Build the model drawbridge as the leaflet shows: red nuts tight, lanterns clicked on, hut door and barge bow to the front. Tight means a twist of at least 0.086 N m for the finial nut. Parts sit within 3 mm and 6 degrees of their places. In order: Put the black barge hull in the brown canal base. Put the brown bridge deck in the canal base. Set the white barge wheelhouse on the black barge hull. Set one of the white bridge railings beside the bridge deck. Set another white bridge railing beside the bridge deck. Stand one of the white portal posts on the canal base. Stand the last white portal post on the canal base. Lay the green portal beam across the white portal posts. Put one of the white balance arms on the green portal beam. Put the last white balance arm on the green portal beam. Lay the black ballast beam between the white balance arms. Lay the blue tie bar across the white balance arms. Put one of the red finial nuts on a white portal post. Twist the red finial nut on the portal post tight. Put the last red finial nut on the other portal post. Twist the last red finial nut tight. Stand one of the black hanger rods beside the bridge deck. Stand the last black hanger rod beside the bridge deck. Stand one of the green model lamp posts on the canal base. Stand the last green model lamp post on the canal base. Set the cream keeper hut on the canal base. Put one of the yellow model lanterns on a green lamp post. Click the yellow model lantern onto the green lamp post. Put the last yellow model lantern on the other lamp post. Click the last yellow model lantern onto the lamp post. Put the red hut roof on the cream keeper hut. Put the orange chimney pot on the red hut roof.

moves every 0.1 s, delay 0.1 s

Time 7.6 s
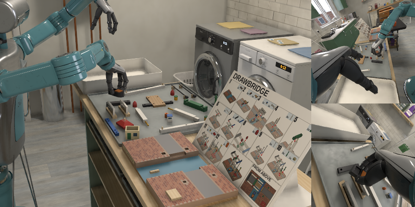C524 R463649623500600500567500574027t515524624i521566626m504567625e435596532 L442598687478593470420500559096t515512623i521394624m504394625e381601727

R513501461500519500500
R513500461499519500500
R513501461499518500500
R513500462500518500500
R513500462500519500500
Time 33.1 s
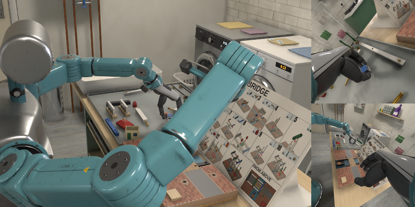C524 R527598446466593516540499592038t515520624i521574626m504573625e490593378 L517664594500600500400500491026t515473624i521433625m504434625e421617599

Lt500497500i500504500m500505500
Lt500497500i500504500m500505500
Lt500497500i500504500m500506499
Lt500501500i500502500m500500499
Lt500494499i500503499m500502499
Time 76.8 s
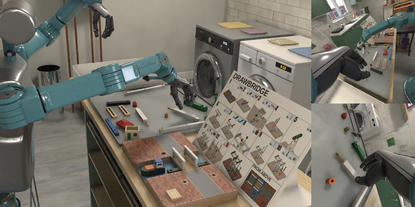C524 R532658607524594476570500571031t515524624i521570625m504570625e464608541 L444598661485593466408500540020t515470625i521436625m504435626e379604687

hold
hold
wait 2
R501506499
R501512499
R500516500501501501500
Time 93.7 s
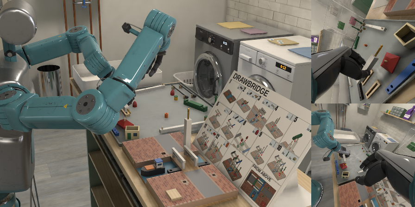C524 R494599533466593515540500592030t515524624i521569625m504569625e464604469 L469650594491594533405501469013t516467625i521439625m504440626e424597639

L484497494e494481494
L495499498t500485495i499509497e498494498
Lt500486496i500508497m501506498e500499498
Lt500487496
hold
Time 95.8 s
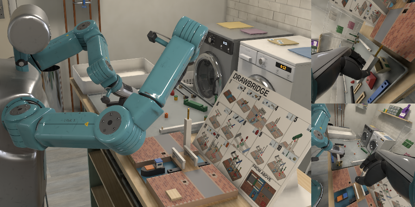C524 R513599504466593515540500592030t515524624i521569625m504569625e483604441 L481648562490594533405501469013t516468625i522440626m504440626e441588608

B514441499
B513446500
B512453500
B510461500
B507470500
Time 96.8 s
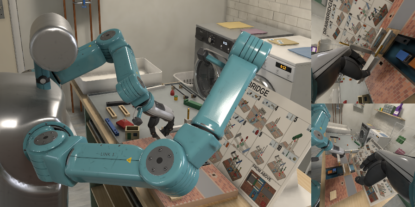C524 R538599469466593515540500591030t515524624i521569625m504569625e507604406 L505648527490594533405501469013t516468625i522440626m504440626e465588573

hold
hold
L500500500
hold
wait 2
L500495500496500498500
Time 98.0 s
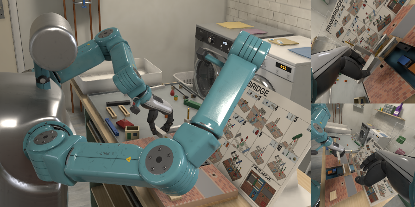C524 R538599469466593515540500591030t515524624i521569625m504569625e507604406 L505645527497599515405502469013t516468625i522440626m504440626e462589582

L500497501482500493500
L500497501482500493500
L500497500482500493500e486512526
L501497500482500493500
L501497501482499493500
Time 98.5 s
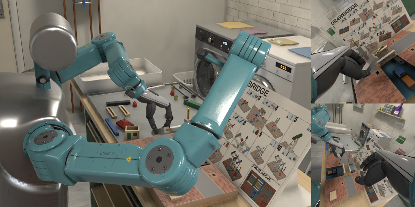C524 R538599469466593515540500591030t515524624i521569625m504569625e507603406 L506644526510598481405503468013t516468625i521439626m504440626e456596597

L500498501482499493500
L500498500482500493500
L501498500482500493500
L501498500482500493500
L500498500482500493500
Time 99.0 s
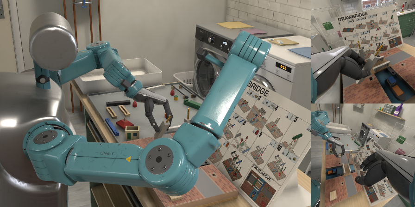C524 R538599469466593515540500591030t515524624i521569625m504569625e507603406 L507642525522584450406504466013t516468625i521439626m504440626e449607609

L500498500483499492500e485525514
L501499500483499492500
L501499500482500493500
L501499500482500493500
L501500499482500493500t500486496i500508497e486529505
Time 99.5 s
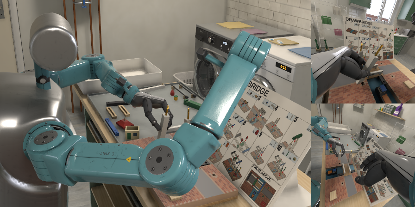C524 R538599469466593515540500591030t515524624i521569625m504569625e507604406 L508640524531559426407504464013t516468625i521439626m504440626e441622617

L501501499484500494500
L501506500490500496500t500487496
L500511500495500498500
L500511499
L500509499
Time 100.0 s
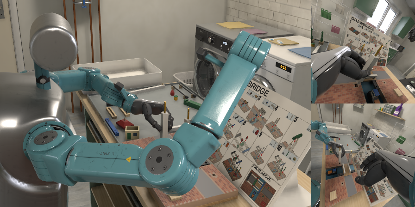C524 R538599469466593515540500591030t515524624i521569625m504569625e507604406 L508641523536538414407503463013t516468625i521439625m504440626e435635618

L500505500
hold
hold
hold
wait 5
L500502501499501499500
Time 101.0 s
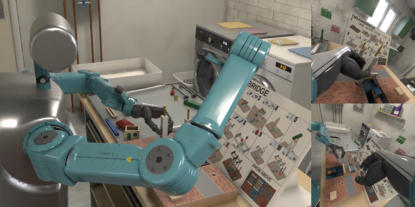C524 R538599469466593515540500592030t515524624i521569625m504569625e507604406 L508643523536537414407503463013t516468625i521439625m504440626e434637618

L500504502499501498500
L500505501
L500506500
L500507500
L500507500
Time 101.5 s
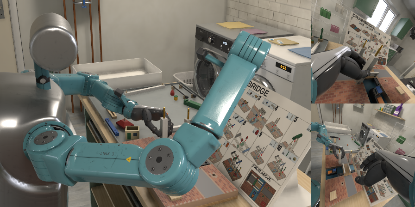C524 R538599469466593515540500591030t515524624i521569625m504569625e507604406 L508646523535536414407505464013t516468625i521439625m504440626e433640618

L500507500
L500508500
L500506500
L500504501
L500502500
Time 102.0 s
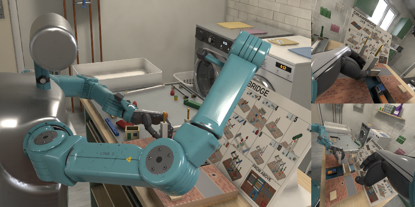C524 R538599469466593515540500591030t515524624i521569625m504569625e507604406 L508649523535536414407505464013t516468625i521439625m504440626e432643618

L500501500
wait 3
Lt500493498i499504499m500503499
Lt499500500i500501500m500501500
Lt500501500i500499500m500499500
Lt500501500i500498500m500498500
Lt500502500i500498500m500497500
Lt500503500i500497500m500497500
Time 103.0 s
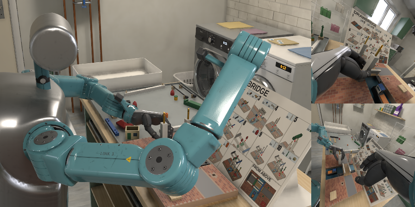C524 R538599469466593515540500591030t515524624i521569625m504569625e507604406 L508650523535536414407505464017t517470625i521438626m504438626e431643618

L500500500t499504500i500496500m500495500
Lt499502499m500497499
Li500499500
hold
L498498505t499503500i500497500m500497500e496493504
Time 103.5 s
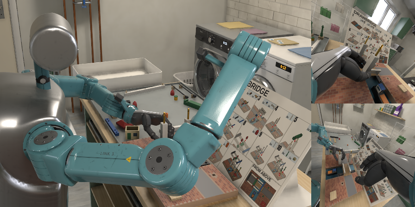C524 R538599469466593515540500591030t515524624i521569625m504569625e507604406 L508650523535536414407505464025t516473624i521433626m504434625e431643618

L495494513
L493488516
L494482514t500501500
L500482517502500502500t500503500i500497500m500497500
L508487527507498505500
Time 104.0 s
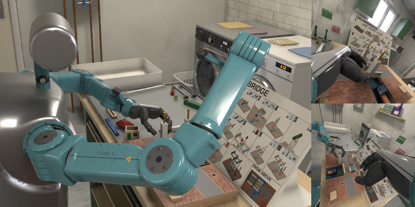C524 R537599469466593515540500592030t515524624i521569625m504569625e507604406 L506645529536536414407505464030t515476624i521431626m504431625e426637622

L515494537511496508500
L518499544513495509500e492461507
L519501548514495510500e493464504
L520501550514494510500
L520501549515494510500
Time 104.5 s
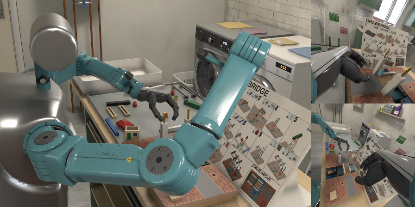C524 R538599469466593515540500591030t515524624i521569625m504569625e507604406 L514643550535557425409500458035t515478624i521428626m504428625e422619626

L520503549515494511500
L520503548515495511500
L520503548515495511500
L520502548515494510500
L520502548515494510500e518488491
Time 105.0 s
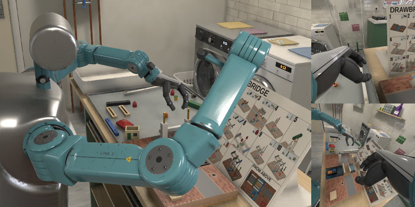C524 R538599469466593515540500591030t515524624i521569625m504569625e507604406 L525645577528580448415496448035t515478624i521428626m504428625e425610624

L520503548515494510500e520487489
L521503548515494510500e525489486
L521504549515494510500e527493484
L521504548515494510500e530495481
L522504548515494510500e534498476
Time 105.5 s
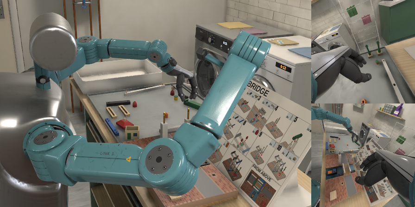C524 R538599469466593515540500591030t515524624i521569625m504569625e507603406 L536647605515595474422496438035t515478624i521428626m504428625e437604617

L523505548516494509500e538502471
L518510541513495508500e534507471
L512519528509497506500e525513477
L507524515506498503500e514513487
L503522506
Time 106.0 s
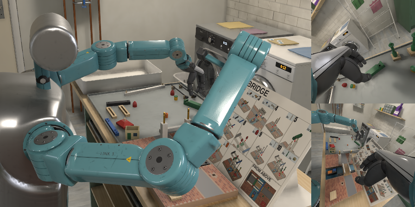C524 R538599469466593515540500591030t515524624i521569625m504569625e507604406 L546652628500600497428498431035t515478624i521428626m504428625e455606603

L501515501
hold
hold
hold
hold
hold
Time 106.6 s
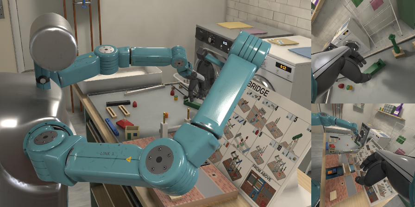C524 R538599469466593515540500592030t515524624i521569625m504569625e507604406 L546658629500600500428500430035t515478624i521428626m504428625e456609602

L501509500500501500500
L502517500
L502517500
L501513500
L500507499
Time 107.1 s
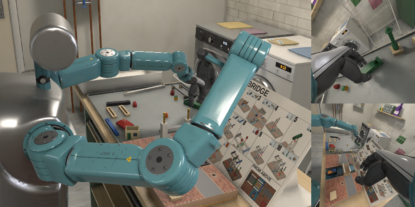C524 R538599469466593515540500591030t515524624i521569625m504569625e507604406 L547664629500600500428500431035t515478624i521428626m504428625e457612602

hold
hold
Lt500496500i500504500m500503500
Lt500494500i500506500m500505500
Li500506500m500505500
Lt500495500i500506500m500505500
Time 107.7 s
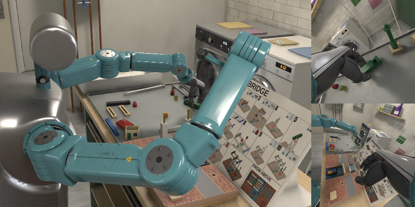C524 R538599469466593515540500591030t515524624i521569625m504569625e507604406 L547666629500600500428500431030t515475624i521431626m504431625e457613602

Lt500496500i500506500m500505500
Lt500496500i500506500m500505500
Lt500501500i500502500m500505500
Lt500498499i500503499m500501499
Lt501491498i499507498m500502499
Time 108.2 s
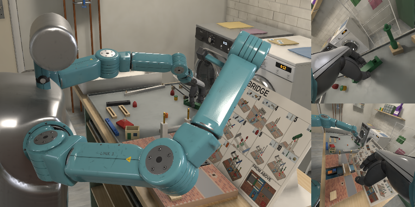C524 R538599469466593515540500591030t515524624i521569625m504569625e507604406 L547665629500600500428500431020t515472625i521437626m504437626e457613602

Lt502483495i499510496m500503498
L500499500t502480494i499512496m500505498
L500494500i499512496
L500489500i499513496m500506498
L500487500
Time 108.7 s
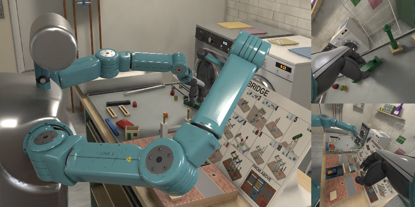C524 R538599469466593515540500591030t515524624i521569625m504569625e507604406 L547665629500600500428500431017t515470624i521438626m504438625e456613602

L500488500
L500493500
hold
hold
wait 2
L500488497500502500500
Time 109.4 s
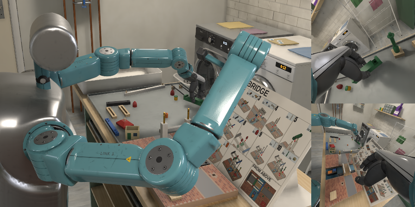C524 R538599469466593515540500591030t515524624i521569625m504569625e507604406 L547660629500600500428500431017t515470624i521439626m504438625e456611602

L498476492500505500500
L495475482500510499500
L492481472500515500500e482485515
L491484467500518500500e482486514
L491486465499518500500
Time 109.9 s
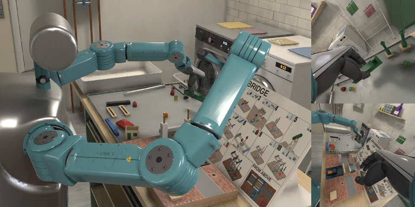C524 R537599469466593515540500592030t515524624i521569625m504569625e507604406 L545651621501600500419501442017t515470624i521439626m504438625e451605606

L491486465499519500500
L491486466499519500500
L491486465499519500500
L491486465499519500500
L491486466499519500500
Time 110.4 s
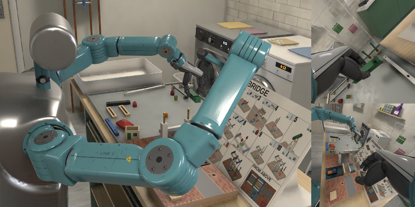C524 R538599469466593515540500592030t515524624i521569625m504569625e507604406 L540643603501600500403501474017t515470624i521439626m504438625e444601612

L491486466500518500500e498493500
L491486465500518501500e499492498
L491486465499519501500t501482494m501505498e501496498
L491486465499519500500e501496498
L492487466499519500500
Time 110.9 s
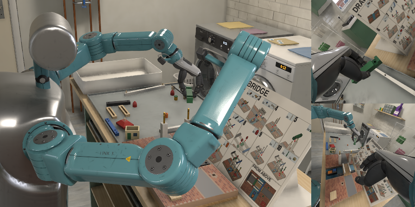C524 R537599469466593515540500591030t515524624i521569625m504569625e507604406 L534635584501600499400501509017t515470624i521439626m504438625e443599612

L492486465499519500500
L491486465499518500500
L491486466500518500500
L491486466500519500500
L491486465499519500500
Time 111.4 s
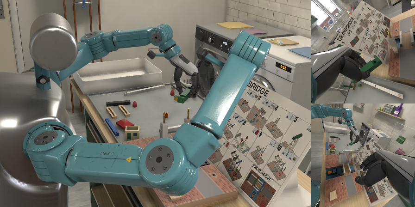C524 R538599469466593515540500592030t515524624i521569625m504569625e507604406 L529628565501600499410501543017t514470624i521439626m504438625e446597609

L491487465499519500500
L492487466500519500500e512493486
L492486466500518500500
L491485465499518500500
L491486465499519500500
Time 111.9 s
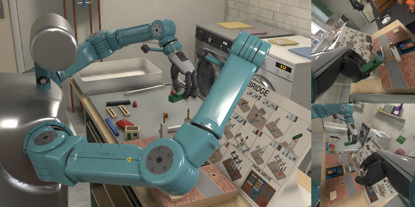C524 R538599469466593515540500591030t515524624i521569625m504569625e507604406 L524620546500600498431502572017t514470624i521439626m504438625e452595602

L491487466500519500500
L492488467500518500500
L493495471500515500500
L494505476499512500500
L497512487499507500500
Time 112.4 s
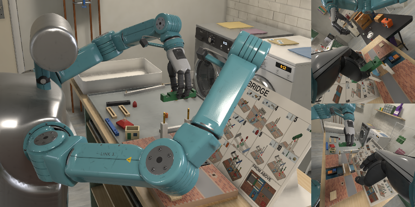C524 R538599469466593515540500592030t515524624i521569625m504569625e507604406 L519614528500600498458502591017t514470624i521439626m504438625e459594592

L499515496
L500513500
L500509500e500502502
L500504500e499498501
hold
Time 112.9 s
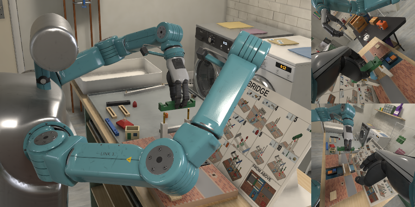C524 R538599469466593515540500592030t515524624i521569625m504569625e507604406 L518621524500600497464503593017t514470624i521439626m504438625e461597592

hold
hold
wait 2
L500501500501499500500
L500502500501498500500
L500502500
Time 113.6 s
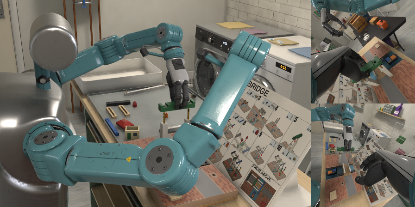C524 R538599469466593515540500591030t515524624i521569625m504569625e507604406 L518621525500600498464502593017t514470624i521439626m504438625e460597592

L500502500
L500504500
L500507500
L499511500
L499516500
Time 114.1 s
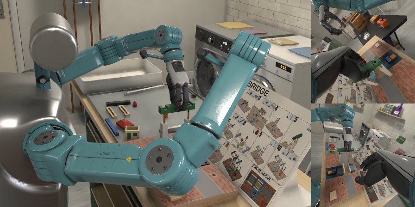C524 R538599469466593515540500591030t515524624i521569625m504569625e507604406 L518623524500600498462502593017t514470624i521439626m504438625e460598592

L500518500
L500518500
L500513500
L500506500
L500502501
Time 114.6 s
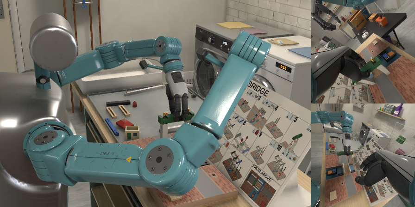C524 R538599469466593515540500591030t515524624i521569625m504569625e507604406 L518631524500600498463502593017t514470624i521439626m504438625e460602595

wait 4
Lt501491498i500507498m500503499
Lt500499500i500501500m500501500
Lt500501500i500499500m500499500
Lt500501500i500498500m500498500
Lt500502500i500498500m500497500
Lt500502500i500497500m500497500
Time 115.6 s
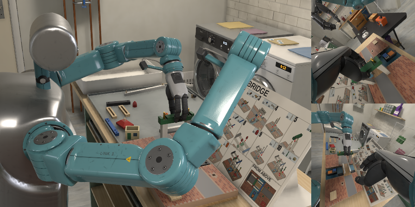C524 R538599469466593515540500591030t515524624i521569625m504569625e507604406 L518632525500600498462502593021t514472624i521437626m504436625e460603595

Lt500503500i500496500m500497500
Lt500502500
Lt501501500i500497500m500498500
hold
L500494499t501503500i500496499m500496500
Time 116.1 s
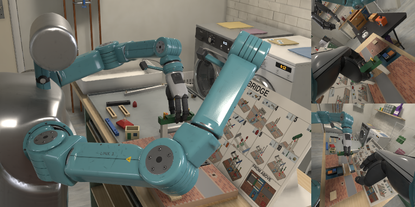C524 R538599469466593515540500591030t515524624i521569625m504569625e507604406 L518632525500600498462502593028t514475624i521432626m504432625e460603595

L500483499
L500476502500498500500t500499500i500502500m500502500
L499476507500495500500e494483501
L497484515500491500500t500497500m500503500
L495495524500486500500
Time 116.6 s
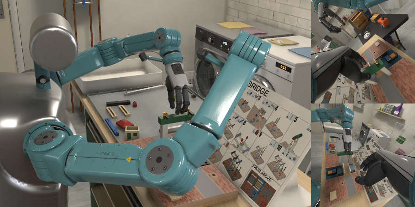C524 R538599469466593515540500591030t515524624i521569625m504569625e507604406 L518623526500600498459502591029t515475624i521431626m504432625e459598594

L494504529500482500500
L494506531500481500500
L494505530500481501500
L495505530500481501500
L495506530500481500500e477497518
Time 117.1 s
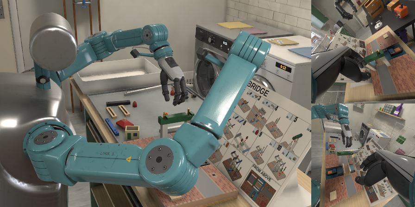C524 R538599469466593515540500592030t515524624i521569625m504569625e507604406 L515624541500600498433502574026t515474624i521433626m504433625e449596606

L494506531500481500500e477495516
L494505531501481500500
L494506530501481501500
L494506530500481501500
L494506530500481500500
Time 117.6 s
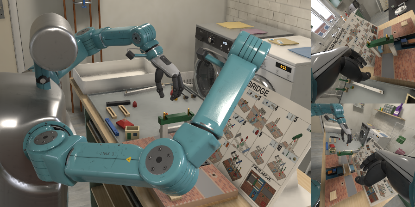C524 R538599469466593515540500591030t515524624i521569625m504569625e507604406 L512627558500600498411501545026t515474624i521433626m504433625e437595615

L494505530500481500500
L494505530500481500500
L494506530501481500500e483499507
L494506530501482501500e485497505
L495506530500482501500
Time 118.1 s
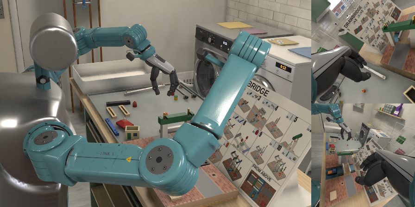C524 R538599469466593515540500591030t515524624i521569625m504569625e507604406 L509630574501600498401501510026t515474624i521433626m504433625e427596620

L495506530500481500500
L494506530500481500500
L494506530500481500500
L494506530501481501500
L494506530501481501500
